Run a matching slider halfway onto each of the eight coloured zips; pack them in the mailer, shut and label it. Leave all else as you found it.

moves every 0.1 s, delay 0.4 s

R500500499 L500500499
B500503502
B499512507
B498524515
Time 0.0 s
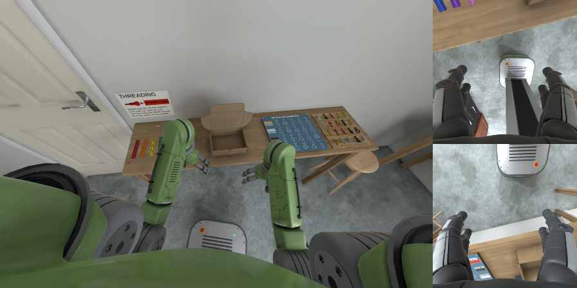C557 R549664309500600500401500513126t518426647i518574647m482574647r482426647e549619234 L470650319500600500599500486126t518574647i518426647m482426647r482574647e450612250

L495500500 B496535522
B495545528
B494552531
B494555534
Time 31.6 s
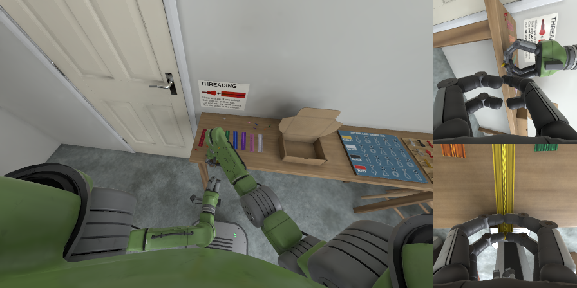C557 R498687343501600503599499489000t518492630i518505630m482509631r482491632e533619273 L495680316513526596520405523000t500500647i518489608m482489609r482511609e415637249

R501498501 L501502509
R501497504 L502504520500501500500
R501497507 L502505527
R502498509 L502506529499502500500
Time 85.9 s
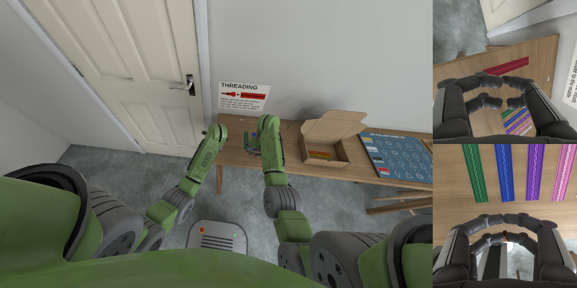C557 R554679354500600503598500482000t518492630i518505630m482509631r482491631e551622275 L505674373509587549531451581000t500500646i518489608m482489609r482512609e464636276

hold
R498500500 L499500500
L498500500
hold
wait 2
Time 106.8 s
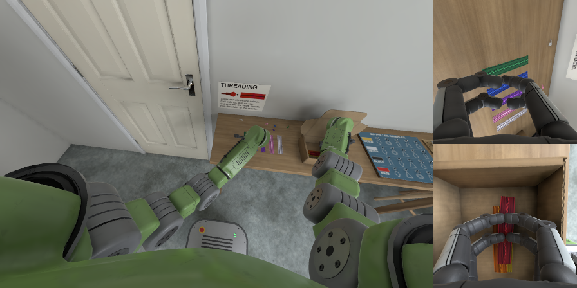C557 R657683353534594495486500401000t518494632i518505632m482509630r482492631e591606296 L544674370506586550526450583000t500500647i518489608m482489609r482512609e485627285

Rt500496500
Rm500502500r500498500
hold
hold
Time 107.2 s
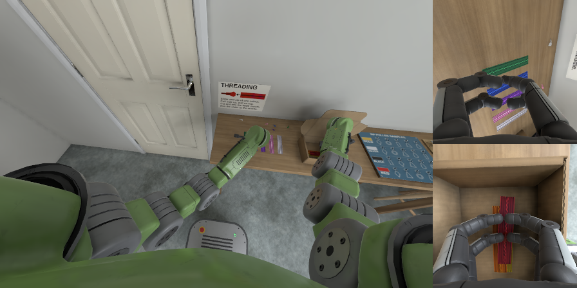C557 R657683353534594495486500401007t518487631i518511631m482512630r482488630e591606296 L545674370506586550526450583000t500500647i518489608m482489609r482512609e485627285

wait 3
R497498498 L498499499
L497499499
hold
hold
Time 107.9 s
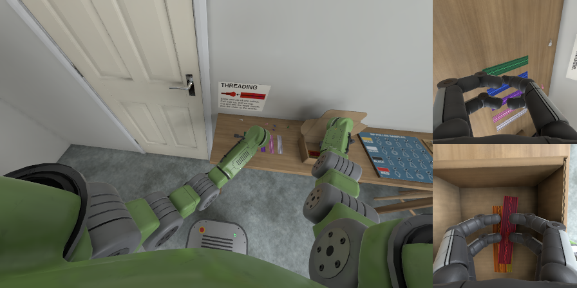C557 R657683353534594495486500401012t518486631i518514630m482514630r482486630e591606296 L545674370506586550526450583000t500500647i518489608m482489609r482512609e485627285

hold
hold
R498489499 L499507499
R498478499 L499516498
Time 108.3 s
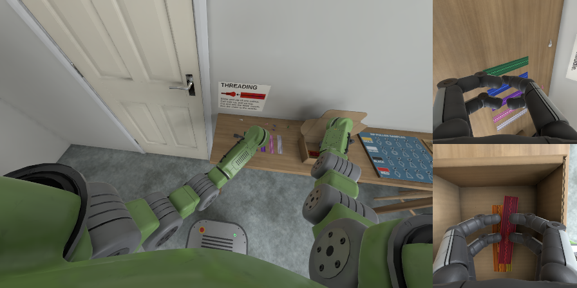C557 R657683353534594495486500401012t518486631i518514630m482514630r482486630e590606295 L544674370506586550526450583000t500500647i518489608m482489609r482512609e485627285

R498467498 L499520498
R496459498500502500500t500497500i500502500m500502500r500498500 L499519498
R482463501503510502500i500503500m500503500r500497500 L499514499
R466474503507519503500 L498509498
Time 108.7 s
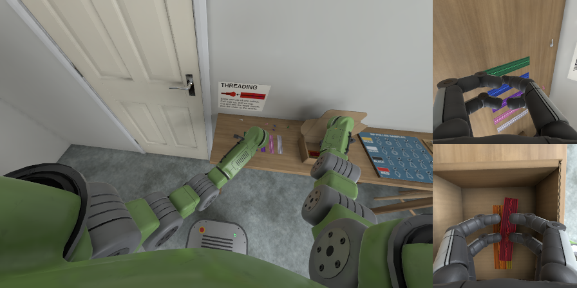C557 R656679353534594495486500401012t518486631i518514630m482514630r482486630e589607294 L544677370505586550526451583000t500500647i518489608m482489609r482512609e485627285

R454486505509526504500 L497504492
R446495506509530505500 L497501483
R444499507509532505500 L496501472
R444500507509533506500 L495501462
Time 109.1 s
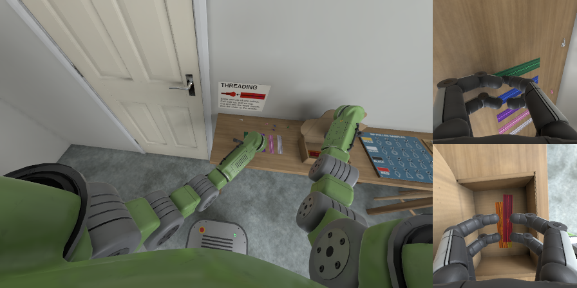C557 R649664354531595496472505404017t518483631i518516630m482516630r482484630e585607293 L544684370505586550526450583000t500500647i518489608m482489609r482512609e485629285

R444500506508533506500 L494501457t500498499
R444500506507533506500 L494501456
R445504507506535506500 L495501460t500497499
R449510507506536507500 L496501467
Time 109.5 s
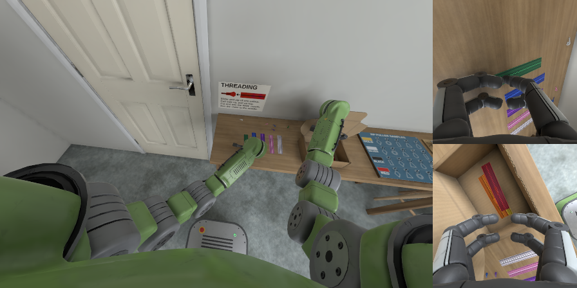C557 R626663357523597497431514429018t518483631i518517630m482517631r482483631e576613291 L543684359506586550525450583000t500502647i518489608m482489609r482512609e480633277

R461516505505536507500 L497501478
R473520503504537507500 L498501487
R481523502504536507500 L499498494t501497499
R485523501503533506500 L499493497
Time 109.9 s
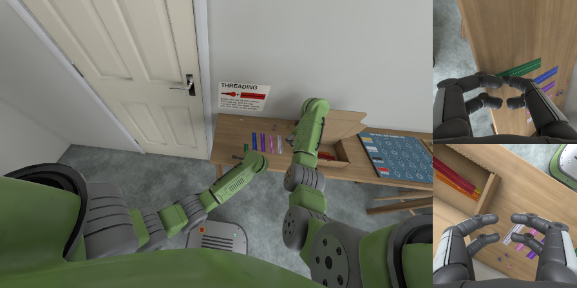C557 R603665361513599498404513474018t518483631i518517630m482517631r482483631e568617291 L541684343506586551525450583000t500501647i518489608m482489609r482512609e474637268

R489518500502525505500 L499487499
R493511500501516503500 L496483500t500501500
R496504500501508501500 L483482503497500500500
L468485507494500501500
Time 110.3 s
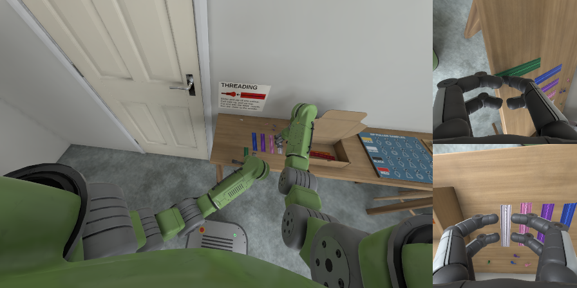C557 R593675362503600499404503528018t518483631i518517630m482517631r482483631e566622290 L541683340506586550526450583000t500498646i518489608m482489609r482512609e473637266

L459487510492500501500
R499499499 L455488511491501501500
L453488512491501502500
L453488512491500502500
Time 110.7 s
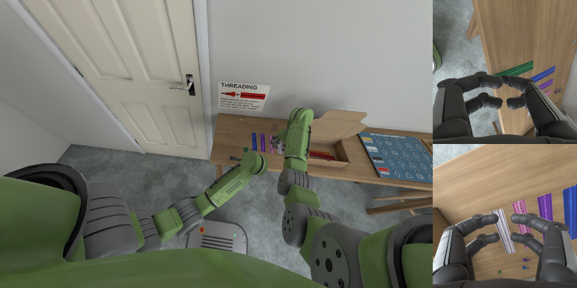C557 R591678362500600500409500542018t518483631i518517630m482517631r482483631e566623290 L532676342505589545526456586000t500499646i518489608m482489609r482512609e470636267

L458490510492500502500
L464492508493501501500
L474493506495500501500
L484496503497500501500
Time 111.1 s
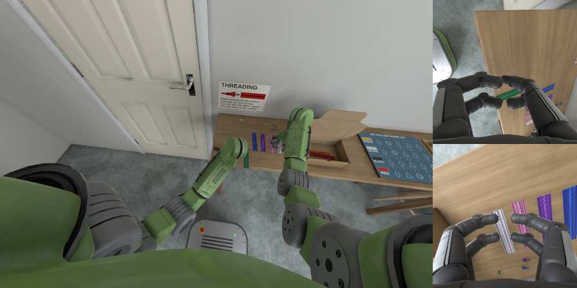C557 R591678362500600500409500542018t518483631i518517630m482517631r482483631e566624290 L514671346505594533528467590000t500499646i518489608m482489609r482512609e464635268

L493498501
L497499500
hold
hold
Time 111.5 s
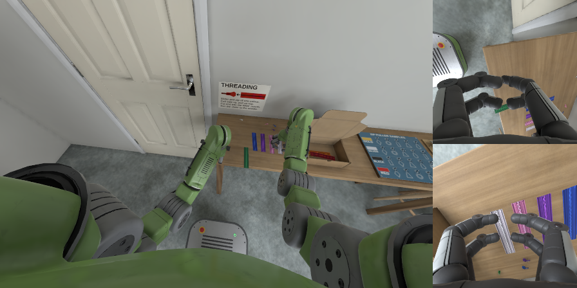C557 R591678362500600500409500542018t518483631i518517630m482517631r482483631e566624289 L503669349504597526529474592000t500499646i518489608m482489609r482512609e462633270

hold
hold
hold
R500499500
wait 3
B502501500
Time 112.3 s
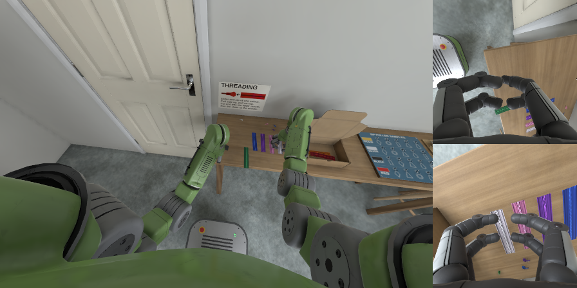C557 R591678362500600500409500542018t518483631i518517630m482517631r482483631e566623290 L502669349504597526529474592000t500499646i518489608m482489609r482512609e462633270

B510503500
B521505500
B532507500
B540509500
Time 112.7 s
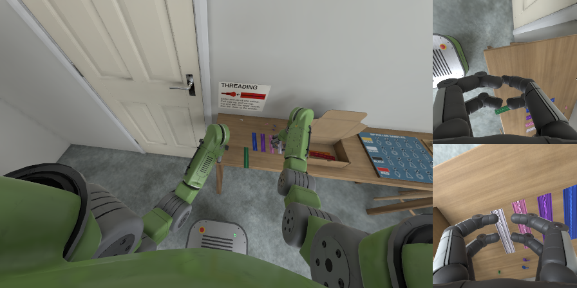C557 R591678363500600500409500542018t518483631i518517630m482517631r482483631e566623290 L502669349503597526529474592000t500499646i518489608m482489609r482512609e462633271

B546511500
R499501501 B548511501
B547511501
B543510500
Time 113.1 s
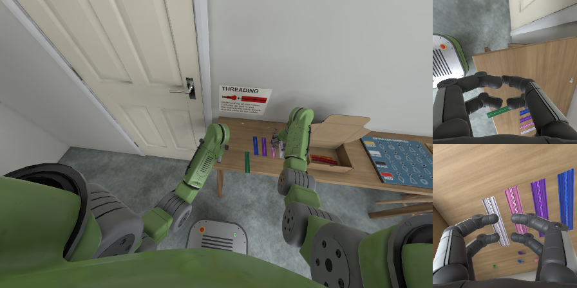C557 R591678364500600500409500542018t518483631i518517630m482517631r482483631e566623292 L502669350504596526529474592000t500499646i518489608m482489609r482512609e462633272

B538509500
L500498497 B530507500
B520505500
B509502500
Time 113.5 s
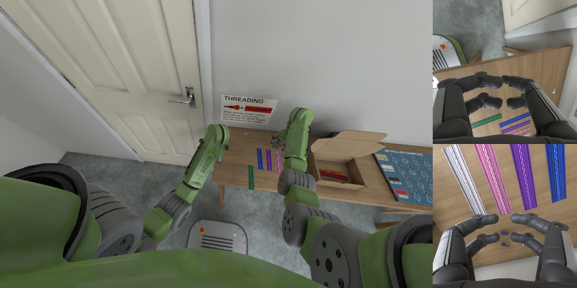C557 R591679362500600500409500542018t518483631i518517630m482517631r482483631e567623286 L502669348504597525529475592000t500499646i518489608m482489609r482512609e462633267

hold
hold
hold
hold
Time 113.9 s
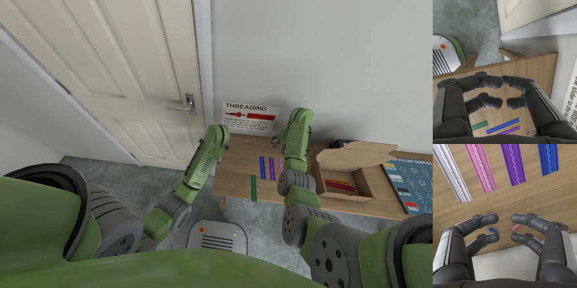C557 R591679361500600500409501542018t518483631i518517630m482517631r482483631e566624287 L502669348504597525529475592000t500499646i518489608m482489609r482512609e462633268

hold
hold
hold
hold
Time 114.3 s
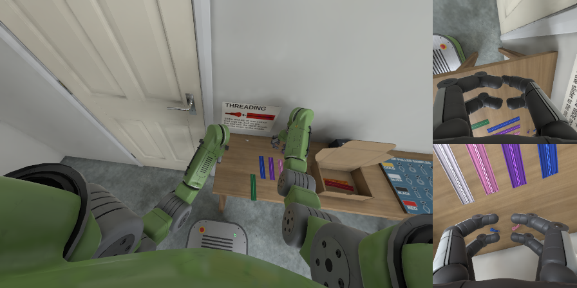C557 R591678363500600500409500542018t518483631i518517630m482517631r482483631e566623290 L502669350504597526529474592000t500499646i518489608m482489609r482512609e462633271

R510499496
R523500495
R536501495
R544502493
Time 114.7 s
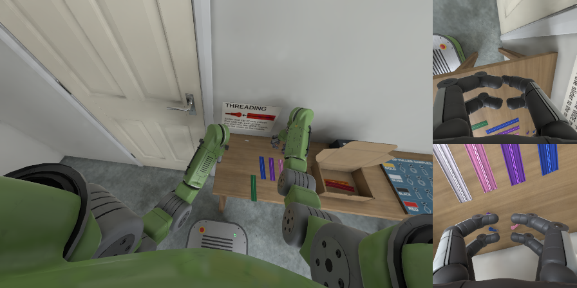C557 R591679362500600500409500542018t518483631i518517630m482517631r482483631e566623289 L502669349504597526529474592000t500499646i518489608m482489609r482512609e462633270

R546502493
R542501492
R531500494 L499499499
R519500496
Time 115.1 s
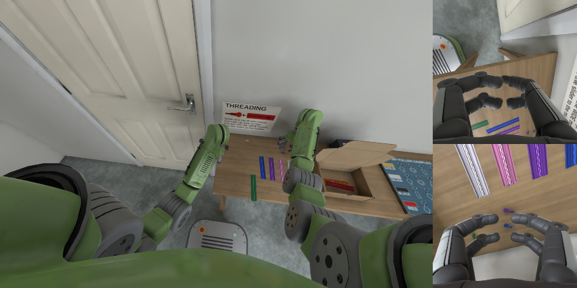C557 R606679360500600500409500542018t518483631i518517630m482517631r482483631e573621291 L502669349504597526529474592000t500499646i518489608m482489609r482512609e462633270

R508499498
R502498499
hold
hold
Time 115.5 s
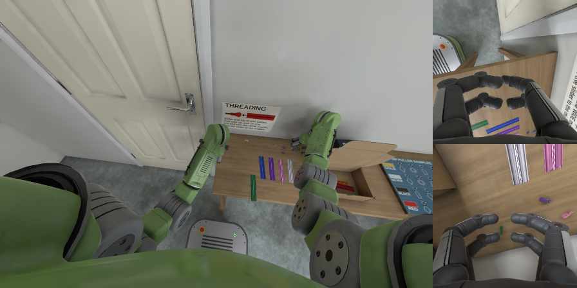C557 R620680358500600500409500542018t518483631i518517630m482517631r482483631e580617292 L502669349503597526529474592000t500499646i518489608m482489609r482512609e462633270

R499506501500503500500
R500513503500505500500
R500513502501504500500
R499510501501502500500
R499506500
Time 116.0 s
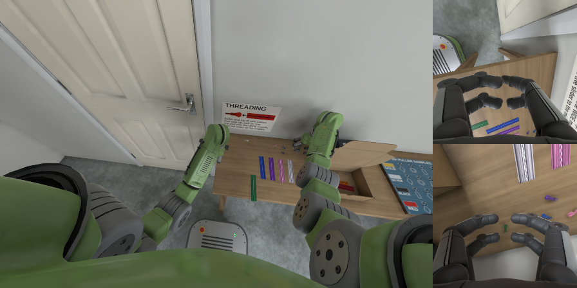C557 R621681359500600500410500544018t518483631i518517630m482517631r482483631e581617293 L502669349504597526529474592000t500499646i518489608m482489609r482512609e462633270

R499504499
hold
R499500499
Rt500504500i500498500m500497500r500503500
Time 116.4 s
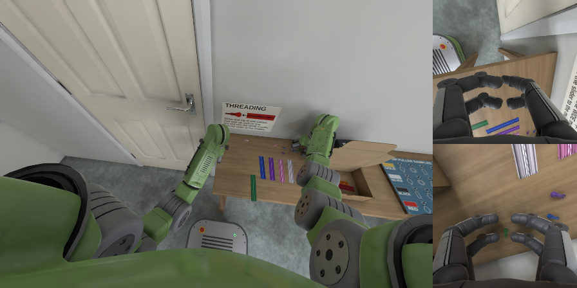C557 R622686360500600500412500547018t518483631i518517630m482517631r482483631e582616293 L502669349503597526529474592000t500499646i518489608m482489609r482512609e462633270

Rt500506500i500495500m500495500r500505500
Rt500506500
Rt500504500i500495500m500495500r500505500
Rt500503500i500495500m500495500r500505500
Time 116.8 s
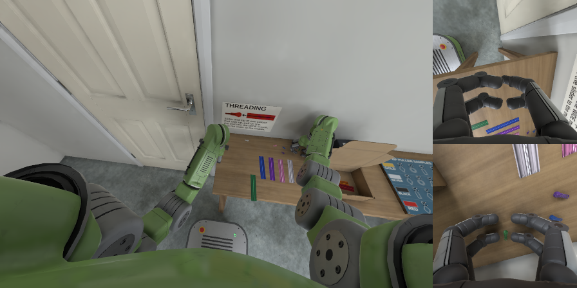C557 R622688360500600500412500547018t518483631i518517630m482517631r482483631e582616293 L502669349504597526529474592000t500499646i518489608m482489609r482512609e462633270

Rt500503500i500495500m500495500r500505500
Rt500503500i500495500m500495500r500505500
Rt500504500i500495500m500499500r500501500
Rt500500499i500499500m500498499r500502499
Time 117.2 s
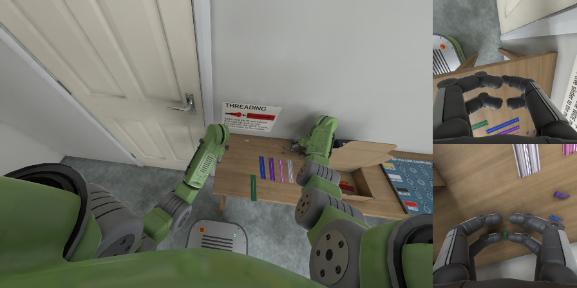C557 R622688360500600500412500547006t518490631i518512630m482512631r482489631e582616293 L502669349503597526529474592000t500499646i518489608m482489609r482512609e462633270

Rt500502497i500496497m500494496r500506496
Rt500500498i500498498m500496497r500504497
Rt500502498i500496497m500494496r500506496
Rt500501500i500499499m500496498r500504498
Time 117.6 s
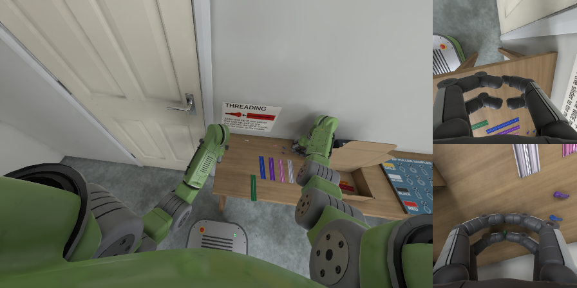C557 R622687360500600500412500547000t518493631i518507631m482509631r482491631e582616293 L502669349504597526529474592000t500499646i518489608m482489609r482512609e462633270

R499497499t500501500 L497499499
R499491499 L488499500
R496485499500498500500 L477500502
R484485498500488500500 L464500504
R470489497500476499500 L454499504
R461495496500468499500 L452499505
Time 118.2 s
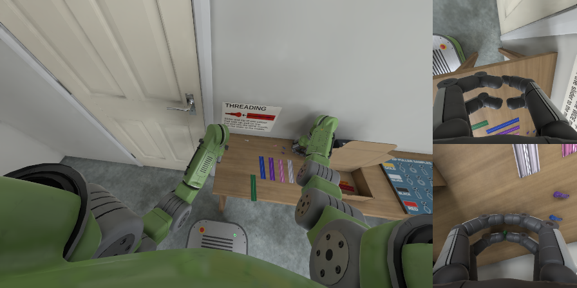C557 R622686360500600500412500547000t518493630i518506630m482509631r482491631e582616293 L500669349503597526529474592000t500499646i518489608m482489609r482512609e461633270

R456497497500464500500 L456499505
R454499497500462500500 L468499503
R455500497500461500500 L480499501
R455500496500461500500 L490500500
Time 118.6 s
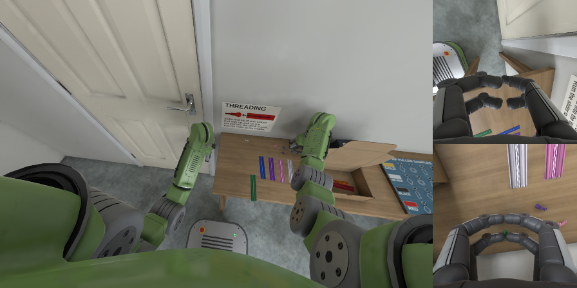C557 R611682359501600501401501517000t518493630i518506630m482509631r482491631e575621290 L482669352504597526529474592000t500499646i518489608m482489609r482512609e456634267

R455499496500462500500
R455499496500462500500
R455498496500462500500
R455499497500462500500
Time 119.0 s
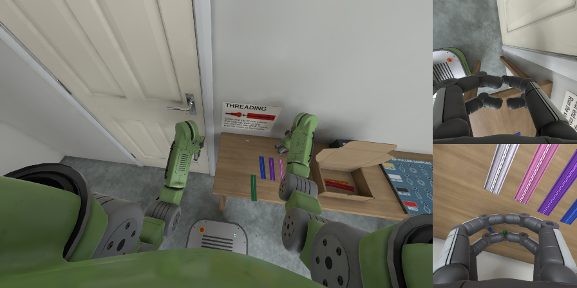C557 R591682358501600502409501459000t518493630i518507630m482509631r482491631e565626284 L472669353504597526529474592000t500499646i518489608m482489609r482512609e454634266

R455499497500462500500
R455499496500462500500
R455499496500461500500
R456499496500462500500
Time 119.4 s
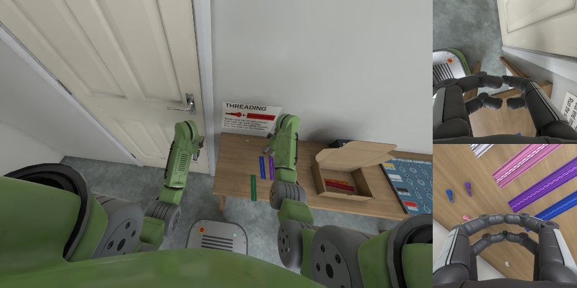C557 R571681357501600502446502416000t518493630i518506630m482509631r482491631e557628280 L472669353504597526529474592000t500499646i518489608m482489609r482512609e454634266

R456499497500462500500
R456499497500462500500
R455499497500462499500
R455499496501462499500
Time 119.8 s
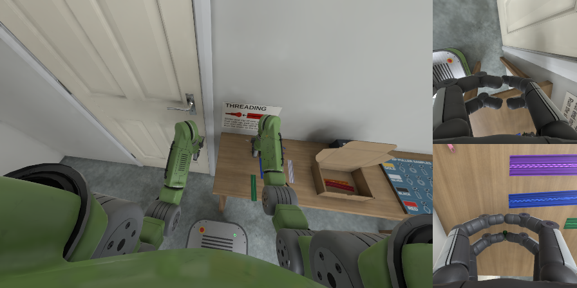C557 R549681355500600502510502400000t518493630i518507630m482509631r482491631e550629278 L472669353504597526529474592000t500499646i518489608m482489609r482512609e454634266

R456499496501462500500
R456498496500462500500
R456499496500462499500
R459499497500465499500
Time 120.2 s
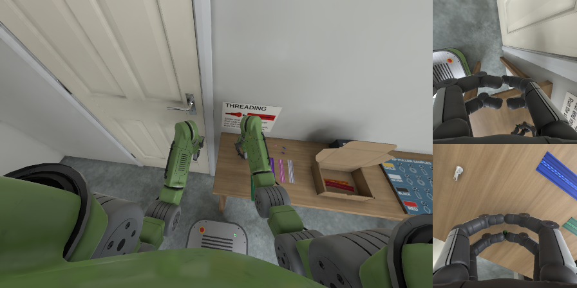C557 R531681354501600502557501418000t518493630i518507630m482509631r482491631e543628277 L473669353504597526529474592000t500499646i518489608m482489609r482512609e454634266

R465499497500469500500
R475499497500478500500
R486499498500487501500
R491499499501492501500
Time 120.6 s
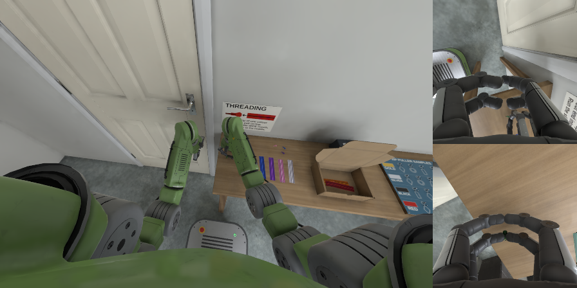C557 R512681353501600503592500462000t518493630i518507630m482509631r482491631e536625279 L473669353504597526529474592000t500499646i518489608m482489609r482512609e455634266

R494499499501494500500
R497499499500497500500
R499499499
hold
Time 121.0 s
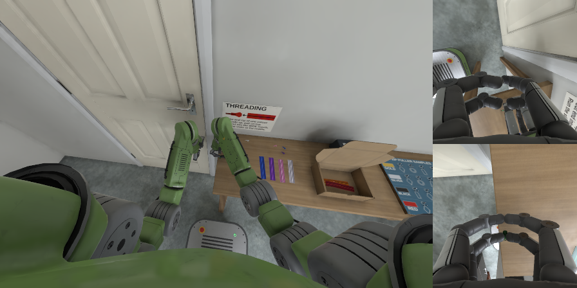C557 R504681353501600503599500486000t518493630i518507630m482509631r482491631e533624279 L473669353504597526529474592000t500499646i518489608m482489609r482512609e455634266

hold
hold
hold
R502500499 L502499499
hold
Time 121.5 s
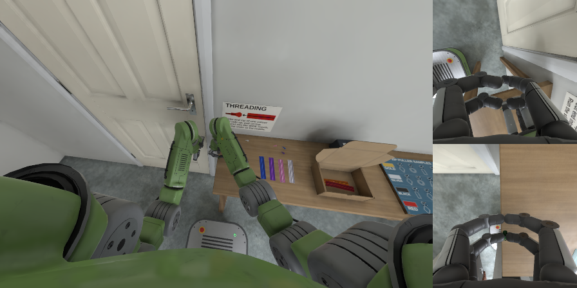C557 R503681353500600503599500489000t518493630i518507630m482509631r482491631e532624280 L473669353504597526529474592000t500499646i518489608m482489609r482512609e455634266

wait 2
B498498500
B492491500
B484481500
R503497496 B477472500
